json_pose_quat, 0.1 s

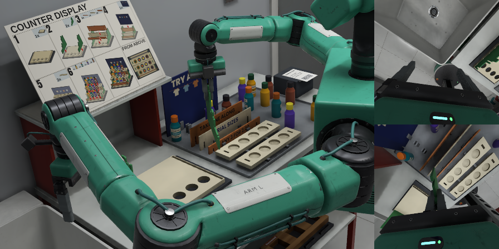R 531 -316 209, -1 0 -100, -90 -44 0, 5. L 617 343 259, 0 0 -100, 0 -100 0, 110. Base. Camera 35 1181 939, 32 -83 -46, -94 -32 -8
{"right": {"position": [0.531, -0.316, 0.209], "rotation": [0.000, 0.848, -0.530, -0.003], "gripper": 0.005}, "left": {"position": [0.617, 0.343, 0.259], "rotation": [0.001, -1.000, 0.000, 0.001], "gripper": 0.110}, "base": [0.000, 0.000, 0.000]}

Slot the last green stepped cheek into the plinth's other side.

{"right": {"position": [0.559, -0.258, 0.193], "rotation": [-0.004, 0.925, -0.380, 0.001], "gripper": 0.000}}
